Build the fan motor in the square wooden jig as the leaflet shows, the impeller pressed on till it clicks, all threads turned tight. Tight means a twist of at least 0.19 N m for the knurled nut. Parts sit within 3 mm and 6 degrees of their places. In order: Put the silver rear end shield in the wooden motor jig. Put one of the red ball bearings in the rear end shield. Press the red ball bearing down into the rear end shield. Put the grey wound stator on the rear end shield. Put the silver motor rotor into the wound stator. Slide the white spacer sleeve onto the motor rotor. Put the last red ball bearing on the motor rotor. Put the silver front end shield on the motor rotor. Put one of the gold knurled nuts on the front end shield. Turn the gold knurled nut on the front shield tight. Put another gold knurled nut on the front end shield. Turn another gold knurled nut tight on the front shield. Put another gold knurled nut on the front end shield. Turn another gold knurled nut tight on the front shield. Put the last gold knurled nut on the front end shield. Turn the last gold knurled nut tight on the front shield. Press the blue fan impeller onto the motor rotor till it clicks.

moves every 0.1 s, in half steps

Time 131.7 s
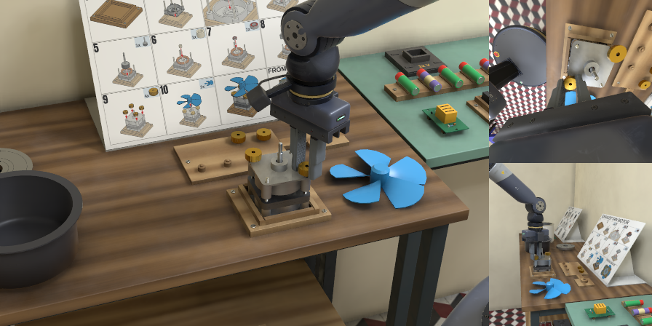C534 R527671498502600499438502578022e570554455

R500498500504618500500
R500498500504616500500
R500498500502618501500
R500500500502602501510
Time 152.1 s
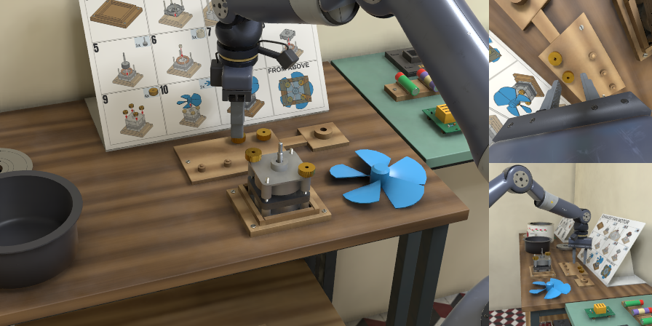C534 R501683547500600499498499400040e549588487

hold
hold
hold
hold
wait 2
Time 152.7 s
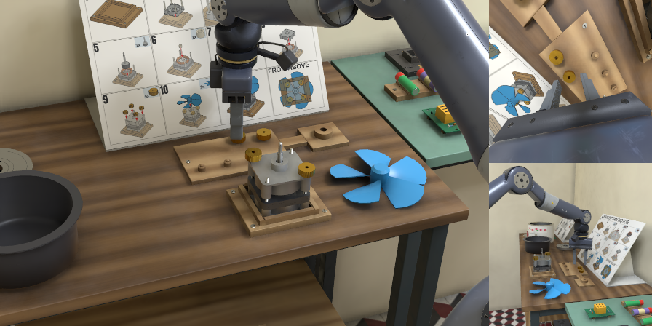C534 R501683547500600500499500400040e549589488

R503510499502502501494
R505522502
R505524502500502500500
R504518502
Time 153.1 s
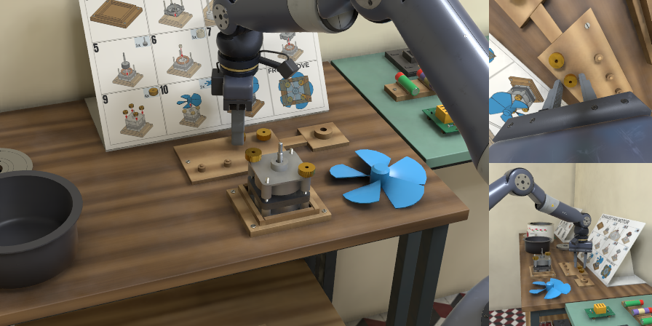C534 R501687548500600500498500400034e549590488

R501508498
hold
hold
R501498498499500502466
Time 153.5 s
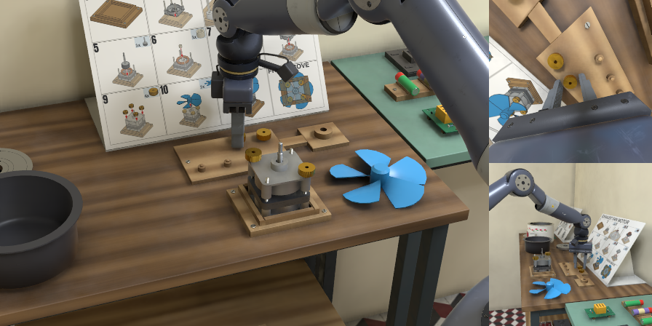C534 R501688547500600500498500400034e549590489

hold
hold
hold
hold
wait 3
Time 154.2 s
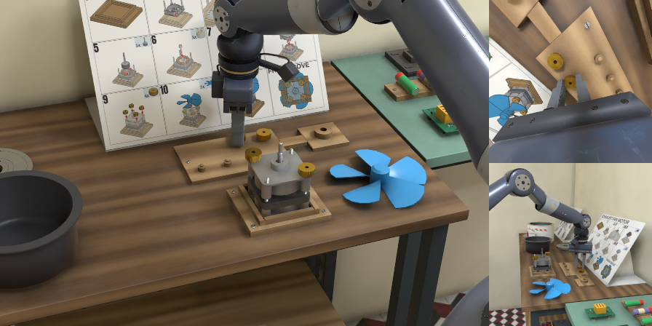C534 R501688547499600500498500400022e549590489

R503468493501484498500
R506436481501464498500
R510418458500440500500
R514416438500420500500
